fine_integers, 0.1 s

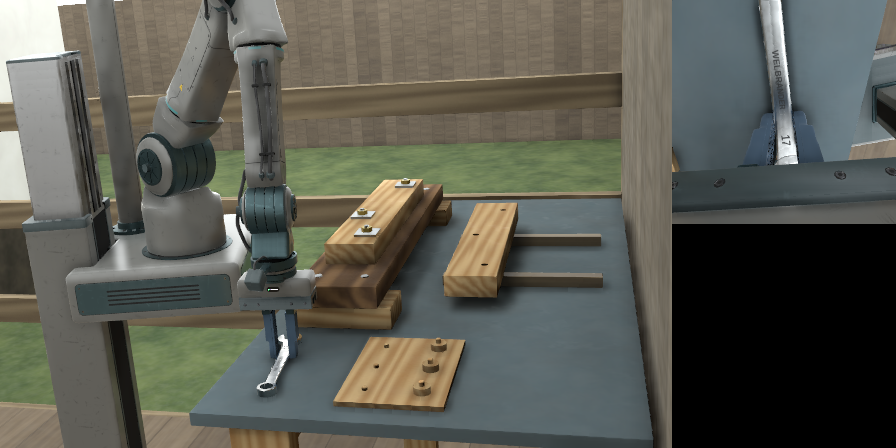R 252 -289 13, 0 1 -100, -99 14 0, 18. Base. Camera 403 -1550 553, -4 96 -27, 100 2 -8
25164,-28903,1283,-20607,23627,32,1844,0,0,0

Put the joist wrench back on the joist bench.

25149,-28906,1277,-20597,23628,46,4044,-2,0,3
